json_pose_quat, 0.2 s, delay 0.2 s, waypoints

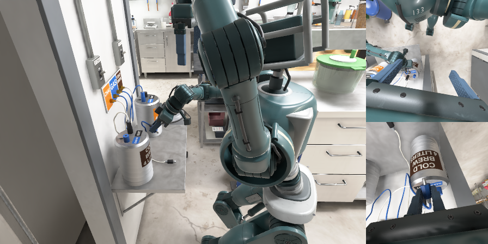R 466 19 288, 63 15 -77, -28 96 -4, 20. L 259 127 635, 0 0 -100, 0 100 0, 110. Base. Camera 55 682 785, 33 -79 -52, -93 -37 -2
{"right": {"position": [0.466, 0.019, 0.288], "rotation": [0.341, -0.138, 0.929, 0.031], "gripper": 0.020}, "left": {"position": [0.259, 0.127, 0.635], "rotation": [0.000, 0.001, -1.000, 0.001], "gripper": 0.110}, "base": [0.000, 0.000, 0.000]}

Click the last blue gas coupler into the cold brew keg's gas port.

{"right": {"position": [0.505, 0.056, 0.308], "rotation": [0.479, -0.112, 0.869, 0.049], "gripper": 0.000}, "left": {"position": [0.259, 0.126, 0.635]}, "base": [0.000, 0.000, 0.001]}
